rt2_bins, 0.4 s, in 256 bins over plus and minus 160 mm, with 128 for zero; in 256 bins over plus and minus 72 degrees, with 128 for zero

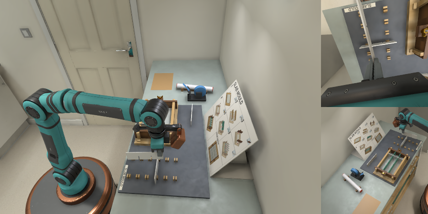R 644 -327 158, 0 0 -100, 22 97 0, 2. Camera 593 -861 845, 10 77 -63, 98 -19 -7

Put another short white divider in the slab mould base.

0 152 198 128 128 128 126 255
